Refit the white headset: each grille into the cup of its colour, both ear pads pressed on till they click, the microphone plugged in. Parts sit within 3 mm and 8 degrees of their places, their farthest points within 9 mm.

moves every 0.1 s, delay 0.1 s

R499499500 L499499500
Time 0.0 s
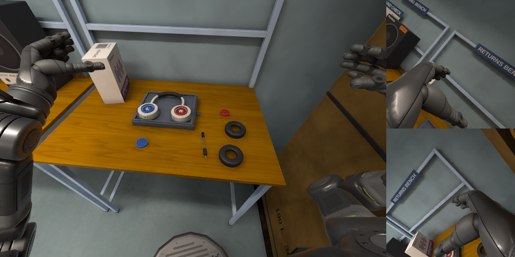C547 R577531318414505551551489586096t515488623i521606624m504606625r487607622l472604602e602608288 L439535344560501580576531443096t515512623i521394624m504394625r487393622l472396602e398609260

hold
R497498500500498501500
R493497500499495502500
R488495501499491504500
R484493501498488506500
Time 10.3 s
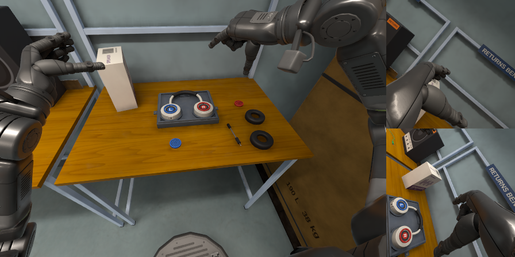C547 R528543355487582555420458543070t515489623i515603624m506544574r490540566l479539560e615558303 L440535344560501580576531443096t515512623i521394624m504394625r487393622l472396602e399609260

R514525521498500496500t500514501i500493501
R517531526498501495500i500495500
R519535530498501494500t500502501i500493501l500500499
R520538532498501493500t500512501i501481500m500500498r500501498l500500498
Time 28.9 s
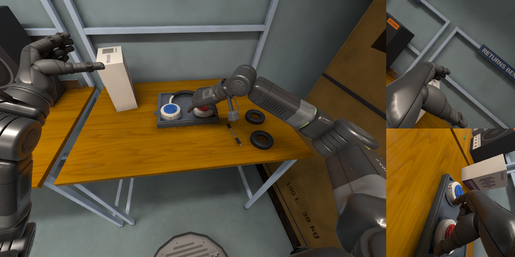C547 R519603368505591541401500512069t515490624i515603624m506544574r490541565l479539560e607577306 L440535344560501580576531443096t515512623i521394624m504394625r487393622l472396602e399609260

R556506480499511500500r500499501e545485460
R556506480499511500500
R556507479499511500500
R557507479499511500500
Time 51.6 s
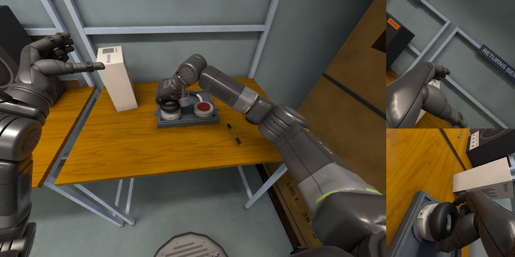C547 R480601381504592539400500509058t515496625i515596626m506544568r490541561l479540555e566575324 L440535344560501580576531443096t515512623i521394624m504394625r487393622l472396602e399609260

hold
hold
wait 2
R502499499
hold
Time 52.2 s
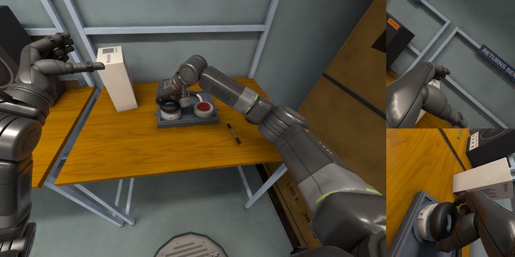C547 R480601381504592539400500509058t516497625i514596626m506544568r490541561l479540555e566576324 L440536344560501580576531443096t515512623i521394624m504394625r487393622l472396602e399609260

hold
hold
R501502499t499505500
R500505499
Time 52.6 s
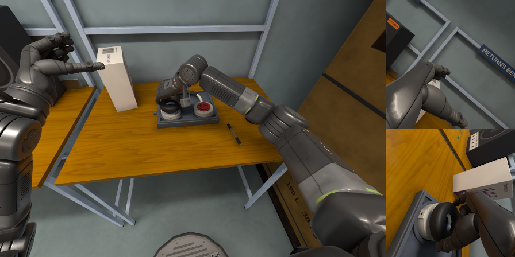C547 R480602381504592539400500509058t516497625i514596626m506544568r490541561l479540555e566576324 L440535344560501580576531443096t515512623i521394624m504394625r487393622l472396602e399609260

R500507499
R500506499
R501505498
hold
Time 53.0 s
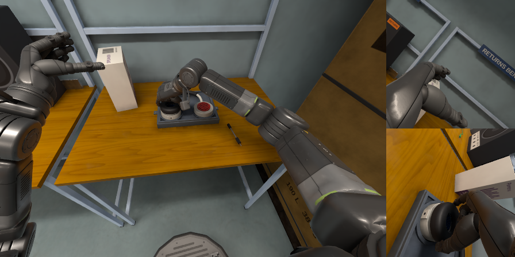C547 R480604381504592539400500509058t515497624i514596626m506544568r490541561l479540555e566577323 L440536344560501580576531443096t515512623i521394624m504394625r487393622l472396602e399609260

R501501499
hold
hold
hold
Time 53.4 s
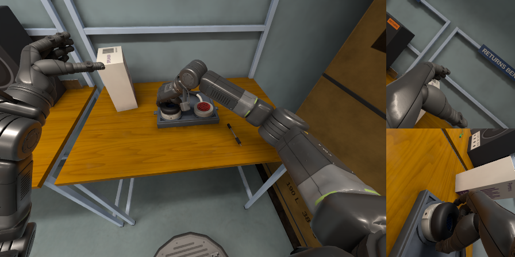C547 R480605381503592540400500509058t515497624i514596626m506544568r490541561l479540555e567578323 L440535344560501580576531443096t515512623i521394624m504394625r487393622l472396602e399609260

Ri501495501
Rt500502501i501499500m500500501
Rt500497501i501505500m500500503r500500501
Rt501496500i501509498m500500505r500500502l500500502
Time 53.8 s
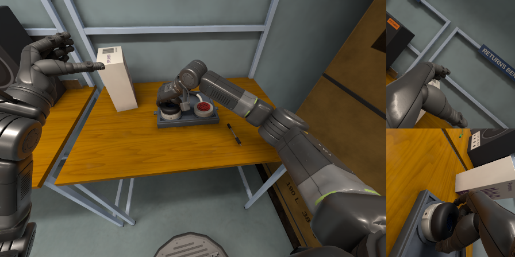C547 R480605381504592539400500509060t515496625i515598626m506544569r490541561l479540555e567578323 L440536344560501580576531443096t515512623i521394624m504394625r487393622l472396602e399609260

Rt500493499m500500505r500501503l501499503
Rt500494498i500504499r500500502l501498503
Rr500500502l500499503
hold
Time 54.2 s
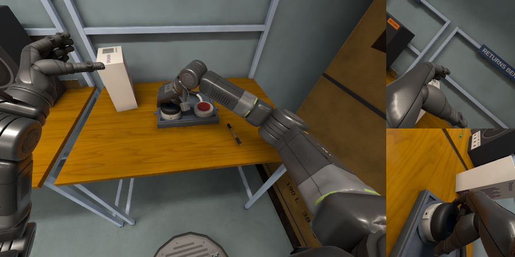C547 R480605381504592539400500509070t515489623i515604624m506544574r490541565l479539559e567578323 L440535344560501580576531443096t515512623i521394624m504394625r487393622l472396602e399609260

Rt500499500r500500502
hold
hold
hold
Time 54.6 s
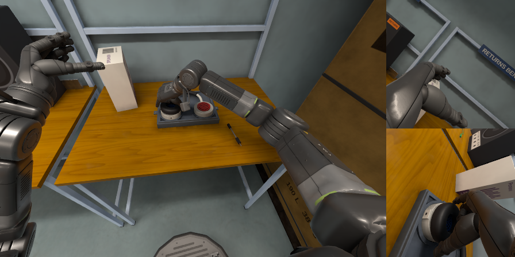C547 R480605381504592539400500509072t515488623i515606624m506544574r490541566l479539560e567578323 L440535344560501580576531443096t515512623i521394624m504394625r487393622l472396602e399609260

R500492499t500503501i500497501
R500485499
R500479499i500498501
R501481499
R501487499
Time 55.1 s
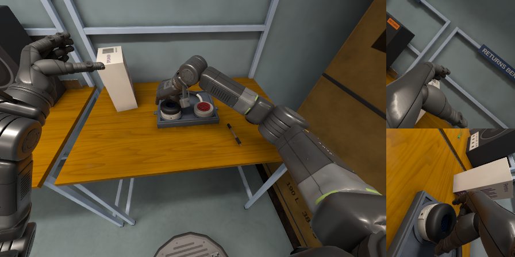C547 R480600381504592539400500509068t515490624i515603625m506544574r490541566l479539560e566575324 L440535344560501580576531443096t515512623i521394624m504394625r487393622l472396602e399609260

hold
hold
hold
Rt500505500i500495500
Rt500511500i500489500
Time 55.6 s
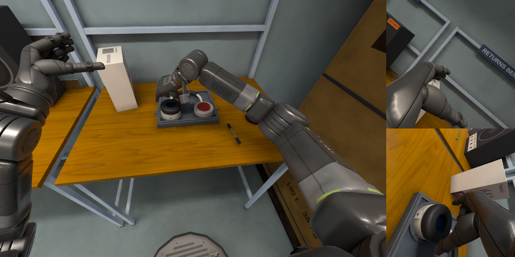C547 R480598381504592539400500509067t515491624i515602625m506544574r490541566l479539560e566574324 L440536344560501580576531443096t515512623i521394624m504394625r487393622l472396602e399609260

Rt500512499i500490500
Rt500511495i500494498
Rt500511489i500493490
Rt500511484i500488482
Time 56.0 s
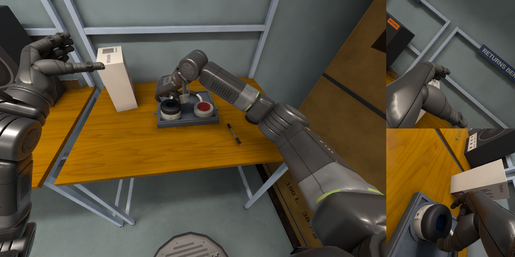C547 R480598381504592539400500509045t516506622i515589625m506544574r490541566l479539560e566574324 L440535344560501580576531443096t515512623i521394624m504394625r487393622l472396602e399609260

Rt501509487i501490484
Rt501511492i501491491
Rt501510497i502490498
Rt500505499i500495500
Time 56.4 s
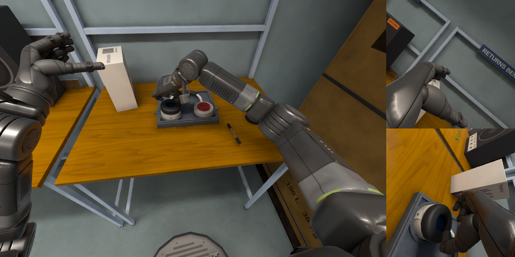C547 R480598381504592539400500509024t517520607i516575607m506544574r490541566l479539560e566574324 L440535344560501580576531443096t515512623i521394624m504394625r487393622l472396602e399609260

Rt500501500i501495500
Ri500496500
hold
Rt500503500
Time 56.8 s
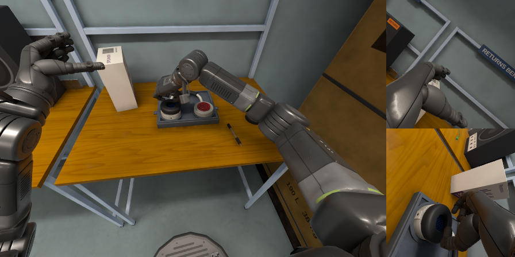C547 R480598381504592539400500509018t517523606i517567608m506544574r490541566l479539560e566574324 L440535344560501580576531443096t515512623i521394624m504394625r487393622l472396602e399609260

Rt500504500
Rt500502499i500497499r500500499l500500499
Rt500501500i500500501
Rt500501500i500498500
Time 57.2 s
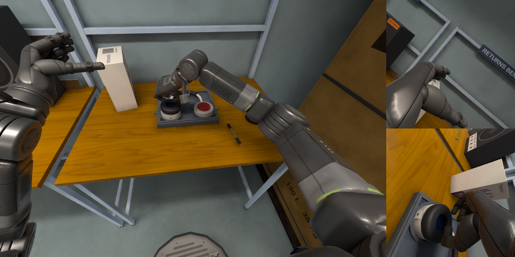C547 R480598381504592539400500509014t517526606i518565607m506544574r490541566l478539560e566574324 L440535344560501580576531443096t515512623i521394624m504394625r487393622l472396602e399609260

Ri500501500
Ri500501500r500500501l501500500
R501501502
R503507508
R503513509
R502515506
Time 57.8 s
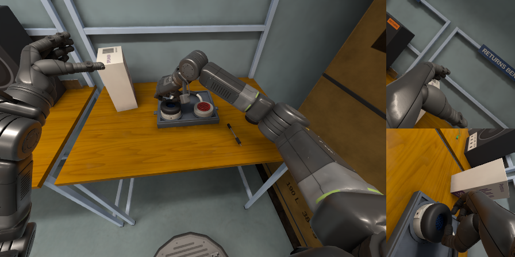C547 R480599383504592539400500509013t517527606i517566608m506544574r490541566l479539559e566574324 L440535344560501580576531443096t515512623i521394624m504394625r487393622l472396602e399609260

R501512501
R501508499
hold
R500503498
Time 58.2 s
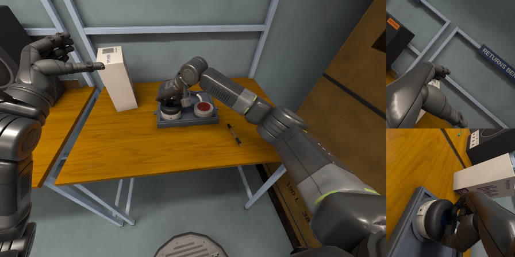C547 R481604384503592540400500509013t517527606i517566607m506544574r490541566l479539559e565577324 L440535344560501580576531443096t515512623i521394624m504394625r487393622l472396602e399609260

R499503497
R498503496
R499504497
R500506498i500502501
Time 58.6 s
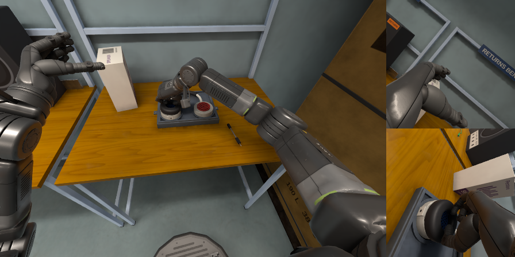C547 R480604384503592540400500509013t517527606i517566607m506544574r490541566l479539559e565577324 L440536344560501580576531443096t515512623i521394624m504394625r487393622l472396602e399609260

R502504500
R502507500t501500501
R501511500
R501516500t502499502
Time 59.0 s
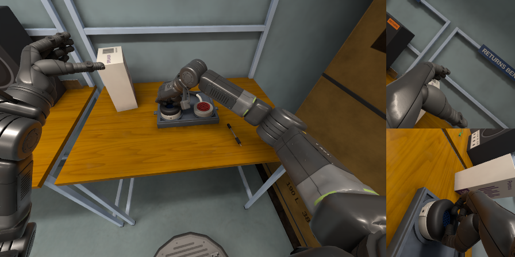C547 R480605384503592540400500509012t516528605i518567607m506544574r490541566l479539559e565578324 L440535344560501580576531443096t515512623i521394624m504394625r487393622l472396602e399609260

R501520500
R502522500
R502524500i499501503
Rt503498503i499501503
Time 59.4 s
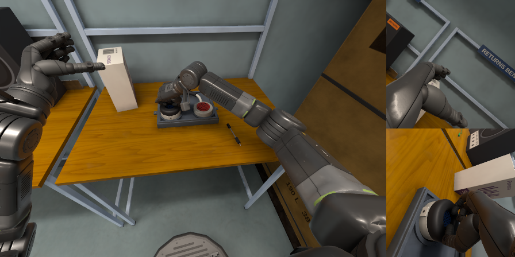C547 R479606385502591541400498509011t516529604i518566606m506544574r490541566l479539559e565579324 L440535344560501580576531443096t515512623i521394624m504394625r487393622l472396602e399609261

R501519500i500502502
R501510501t502501502i500499501m500500499r500500499l500500499e501498501
R501500501t502503501i500498500m500500497r500500497l500500497
R501491500
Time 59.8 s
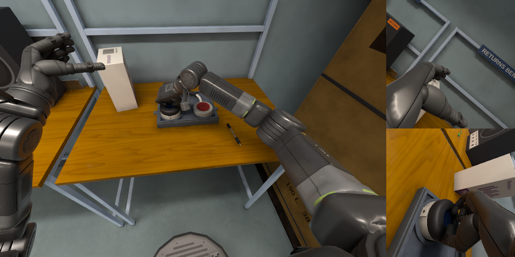C547 R480606385502592540400498509011t516529605i518566606m506544574r490541566l479539559e565578324 L440535344560501580576531443096t515512623i521394624m504394625r487393622l472396602e399609261

R501486500t501502500m500500497r500500497l501500497
R501487499t500497501i499502502m500500502r500500502l500500502
Rt500496501m500500503r500500502
Ri500502501
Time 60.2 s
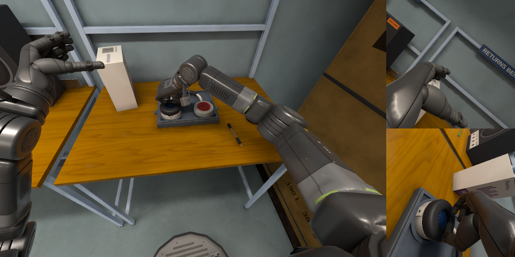C547 R480602384504592539400500509010t517530606i517566608m507544572r490540564l479539557e565575324 L440535344560501580576531443096t515512623i521394624m504394625r487393622l472396602e399608260

Rr500500501l500500501
hold
R501497499t500496500i500503500 L501499499
R504489499t499491501i499509500
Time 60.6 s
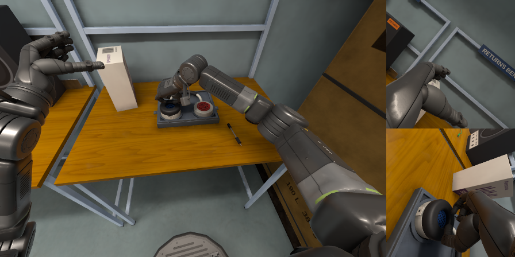C547 R480602384504592539400500509013t517527607i518567608m507544574r490540566l478539559e565575324 L440535344560501580576531443096t515512623i521394624m504394625r487393622l472396602e399609260

R510483499500501500500t498486504i498514504
R521483499501504500500t497485511i498516512
R533487499501506500500t499486514i499517516
R546491499501508500500t500484513i500513512
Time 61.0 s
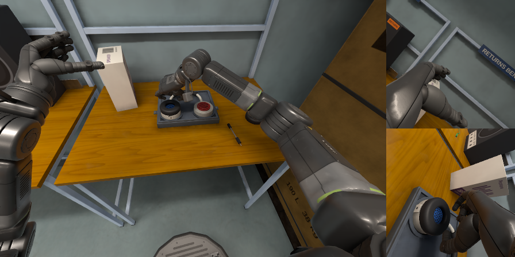C547 R486597384505591540401500512038t515511615i515585617m507544574r490540566l478539559e571573324 L440535344560501580576531443096t515512623i521394624m504394625r487393622l472396602e399608260

R553495499501509500500t503483507i500515504
R556498499501509500500t502486502i500511500
R556499499501509500500t499492499
R556500499500510499500
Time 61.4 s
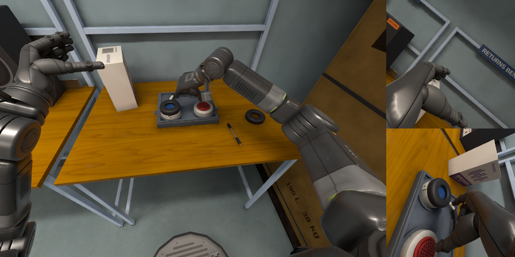C547 R506595383510591541403499524067t517492624i515603624m507544574r490540566l478539559e588574318 L440535344560501580576531443096t515512623i521394624m504394625r487393622l472396602e399608260

R556500499500510499500
R557500499501510499500e539495479
R556500499501510500500
R556501499501510500500
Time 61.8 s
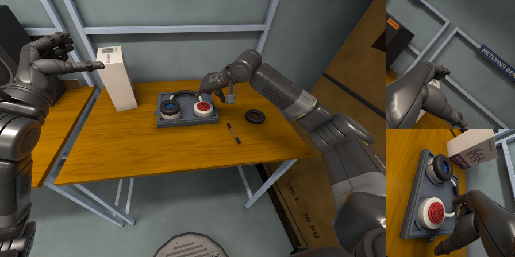C547 R528595383516590540407500537069t515490624i515604624m507544574r490540566l478539559e603573310 L440535344560501580576531443096t515512623i521394624m504394625r487393622l472396602e399608260

R556501499501509499500
R556502499501509499500
R556503499501510499500
R555507499501510499500
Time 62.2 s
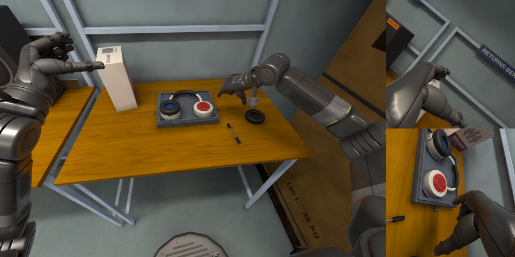C547 R551596383521590539413500548069t515490624i515604624m507544574r490540566l478539559e615571299 L440535344560501580576531443096t515512623i521394624m504394625r487393622l472396602e399608260

R553512500501510499500
R549519500500509499500
R541525499500509499500
R528527499501507500500
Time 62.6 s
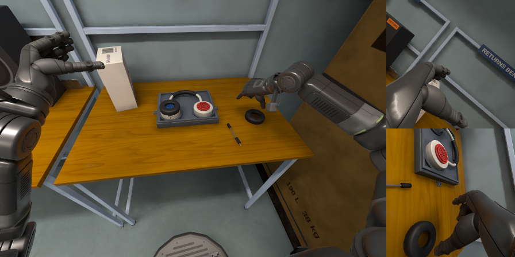C547 R571602383527589536420500559069t515490624i515604624m507544574r490540566l478539559e623570289 L440535344560501580576531443096t515512623i521394624m504394625r487393622l472396602e398608260

R517527499501506500500
R509522499501504499500
R505516499500503499500
R502508499
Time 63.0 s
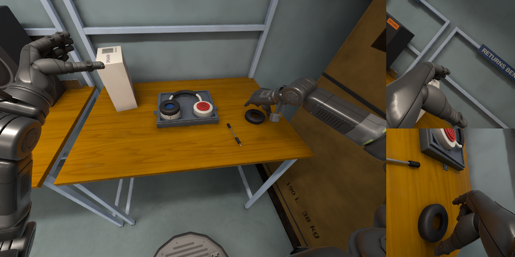C547 R578612383530589535424500565069t515490624i515604624m507544574r490540566l478539559e625571286 L440535344560501580576531443096t515512623i521394624m504394625r487393622l472396602e398609260

hold
hold
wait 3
R498498499
hold
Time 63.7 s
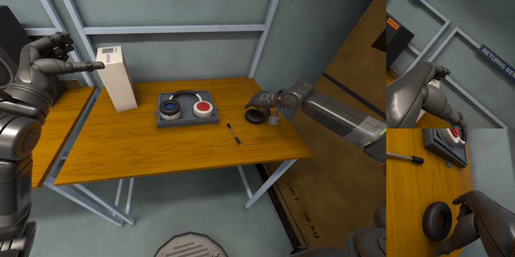C547 R579614383530589534425500566069t515490624i515604624m507544574r490540566l478539559e625571286 L440535344560501580576531443096t515512623i521394624m504394625r487393622l472396602e398609260

R498498499
hold
hold
R499505500
R499512500
